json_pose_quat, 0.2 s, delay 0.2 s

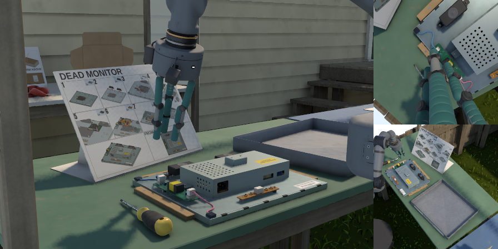R 571 219 147, 28 1 -96, 6 -100 1, 30. Base. Camera -252 756 362, 79 -57 -20, -59 -81 0
{"arm": {"position": [0.571, 0.219, 0.147], "rotation": [0.001, -0.989, -0.028, -0.143], "gripper": 0.030}, "base": [0.000, 0.000, 0.000]}

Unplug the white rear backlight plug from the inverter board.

{"arm": {"position": [0.580, 0.224, 0.089], "rotation": [0.028, -0.967, 0.235, -0.092]}}
